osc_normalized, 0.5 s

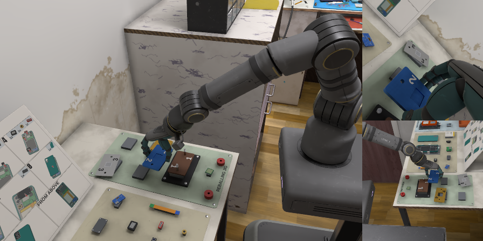R 528 139 68, 1 0 -100, 98 -20 1, 49, tips 13 10 105, 17 71 105, 3 71 105. Base. Camera 309 728 660, 19 -78 -60, -98 -21 -4

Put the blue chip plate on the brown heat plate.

[-0.278, -0.112, -0.018, 0.006, -0.014, 0.085, 0.16, 0.000, 0.000, 0.000, 0.000, 0.000, 0.000, 0.000, 0.000, 0.000, 0.000, 0.000, 0.000]
